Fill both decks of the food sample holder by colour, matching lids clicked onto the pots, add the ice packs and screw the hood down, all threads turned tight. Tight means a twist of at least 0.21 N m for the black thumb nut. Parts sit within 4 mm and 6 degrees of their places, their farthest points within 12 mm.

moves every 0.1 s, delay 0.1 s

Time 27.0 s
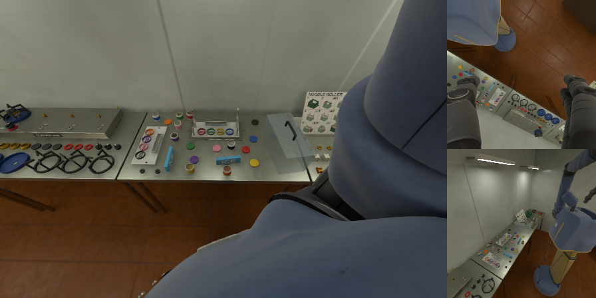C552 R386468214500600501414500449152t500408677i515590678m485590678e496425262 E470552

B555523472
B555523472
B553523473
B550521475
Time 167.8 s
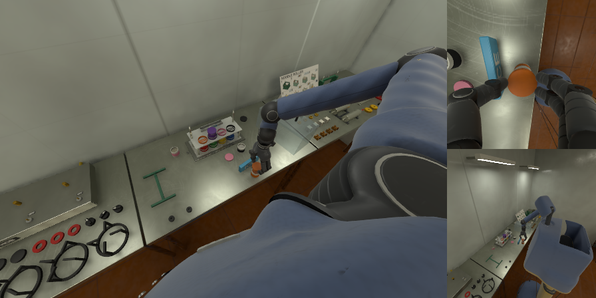C553 R547699367500600500549500413051t500463676i515536678m485537678e641562361 E470552

R499517498
R499515498
R499508498
hold
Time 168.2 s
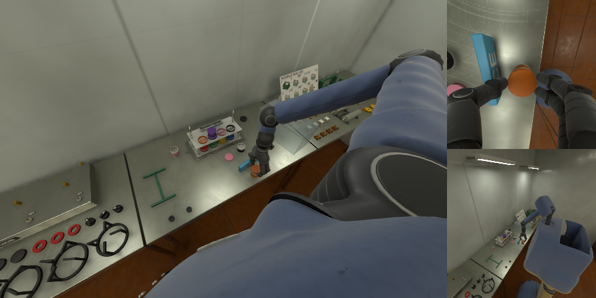C553 R546706367500600500549500413051t500463676i515536678m485537678e638564363 E470552

hold
R499502498
R499506498
R500507499
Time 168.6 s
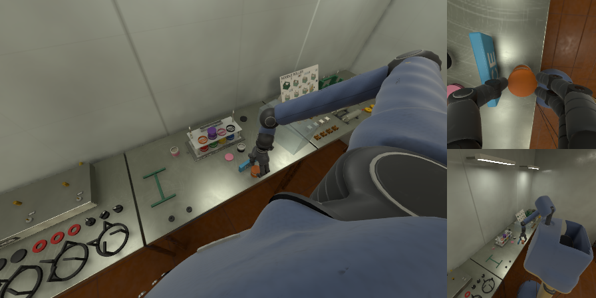C553 R546708367500600500549500413051t500463676i515536678m485537678e638565364 E470552

R500506499
hold
hold
R500501498t500510498i500492498m500491498
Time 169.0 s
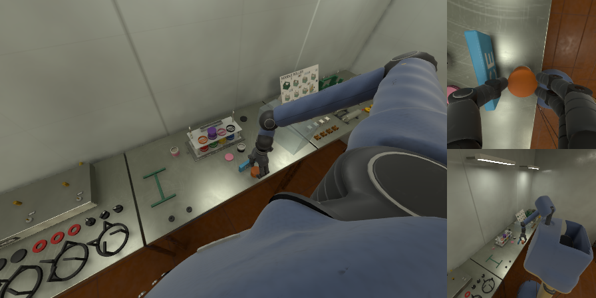C553 R546710366500600500549500413051t500463676i515536678m485537678e637566364 E470552

R500502499t500520494i500484496m500483496
Rt500531489i500476493m500475493
R499503498t500531489
R500504498i500476493m500475493
R500505498
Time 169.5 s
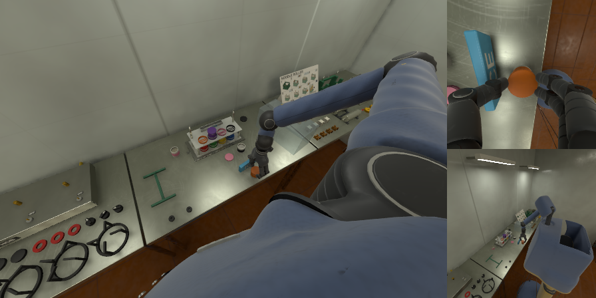C553 R546711367500600500549500413049t500464676i515535677m485536677e637566365 E470552

R500507498
R500508498
R500509498
R500510498
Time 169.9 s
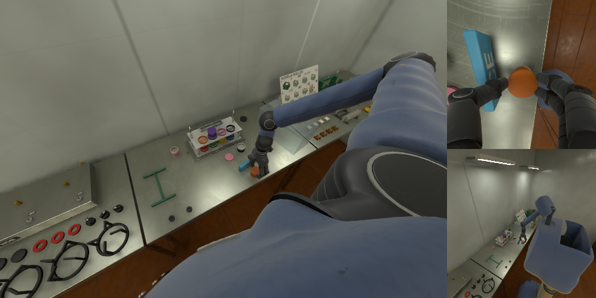C552 R546711367500600500549500413048t500465675i515535677m485536677e637566365 E470552

hold
hold
R500498498t500528491i500478495m500477495
R498486498t500524493i500481496m500481496
R490470498t500521495i500484497m500483497e503489499
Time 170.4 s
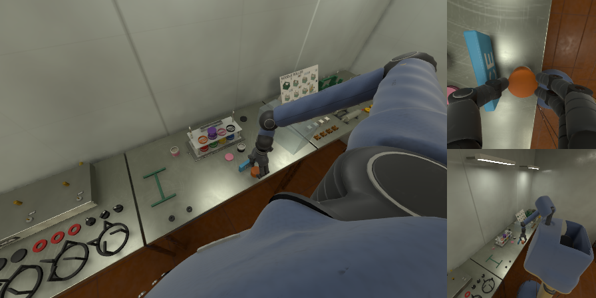C553 R546710367500600500549500413049t500465675i515535677m485537677e637566365 E470552

R481457499t500518496i500485497m500484497e497485504
R470456500t500517496i500486497m500485497e485486513
R462462503t500516496i500487498m500486497
R457468508t500515496i500488498m500487497
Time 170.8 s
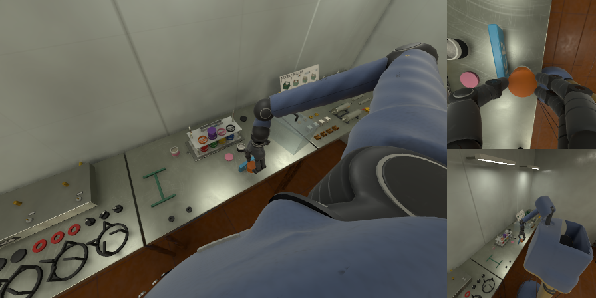C553 R536694367500600500549500413049t500464676i515535677m485536678e634561367 E470552

R455471511m500488497
R455474513i500489498m500488498
R456476515t500514497
R457478517m500489498
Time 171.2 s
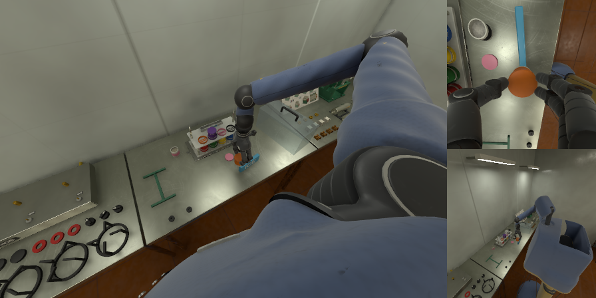C553 R518683372501600500549500413050t500464676i515536678m485537678e619557378 E470552

R457479519e463485519
R456481521e462485518
R456482523e464488516
R458484525e466492513
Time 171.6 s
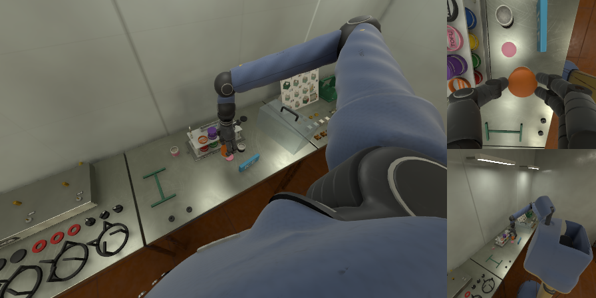C553 R499674381501600500549499413050t500464676i515535678m485537678e601551387 E470552

R459486527e466492512
R461488529
R461487532501500501500
R463494534
